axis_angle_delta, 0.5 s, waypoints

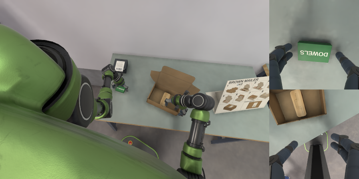R 425 -35 240, 2 2 -100, -3 -100 -2, 80, tips 0 -49 146, 12 48 146, -12 48 146. L 449 410 24, -1 1 -100, 22 -97 -1, 106, tips 0 62 145, 12 -60 147, -12 -60 147. Base. Camera 88 36 969, 39 25 -89, 53 -85 0

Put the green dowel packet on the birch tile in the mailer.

right position: 0.0 0.0 0.0; gripper: 8.0; thumb: 0.0 0.0 0.0; index: 0.0 0.0 0.0; middle: 0.0 0.0 0.0
left position: 0.0 0.0 -0.9; rotation: 0.66 -0.75 0.10 0.2; gripper: 10.0; thumb: 0.0 -0.5 0.0; index: 0.0 0.4 0.0; middle: 0.0 0.4 0.0
base: 0.0 0.0 0.0
